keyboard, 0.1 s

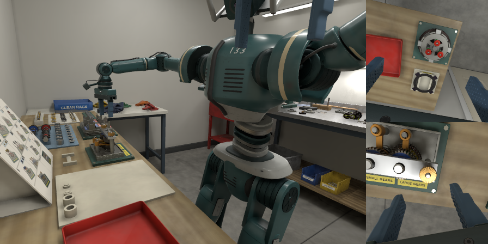R -365 207 1021, -1 100 0, -80 0 59, 60. L 126 -54 325, 0 100 0, 51 0 -86, 110. Base. Camera 379, 1 23 97, 100 -3 0

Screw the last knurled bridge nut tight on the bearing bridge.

R> d6 r12 w3 q4
